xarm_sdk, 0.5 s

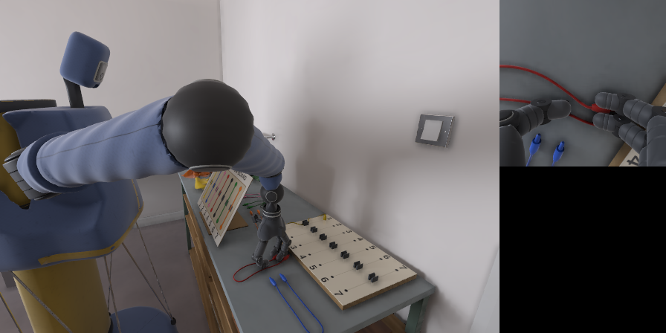R 681 -213 5, 0 0 -100, 81 59 0, 30, tips 0 -27 159, 15 25 160, -15 25 160. Base. Camera 519 -889 566, 13 95 -29, 99 -14 -1
arm.set_servo_cartesian([681.1, -212.8, 5.0, 179.8, 0.1, 126.2])
arm.set_gripper_position(167)
arm.move_thumb(0.0, -27.1, 158.7)
arm.move_index(15.2, 25.4, 159.9)
arm.move_middle(-15.2, 25.2, 160.1)
base.move(0.0, 0.0, 0.0)

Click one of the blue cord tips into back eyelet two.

arm.set_servo_cartesian([688.8, -237.2, 4.9, 179.9, 0.0, 123.6])
arm.move_thumb(0.0, -27.3, 158.8)
arm.move_index(15.2, 25.7, 160.0)
arm.move_middle(-15.2, 24.9, 160.1)
base.move(0.0, 0.1, 0.0)
